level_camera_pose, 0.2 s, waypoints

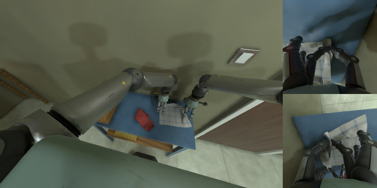R 357 667 372, 0 100 0, -24 0 -97, 0, tips 0 -10 146, 23 77 145, 0 6 148, -23 78 145. L 172 700 440, 0 100 0, 23 0 97, 0, tips 0 13 144, 23 -78 145, 0 -4 146, -23 -78 145. Base. Camera 728, 0 79 62, 100 0 0
R589667343500600500476500403000t500500500i500500500m500500500r500500500 L543675360500600500523500597000t500500500i500500500m500500500r500500500 B500500500

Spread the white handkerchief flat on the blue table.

R587671338500600500476500403000t500527484m500459471 L543675360500600500524500597000t500476487m500534475
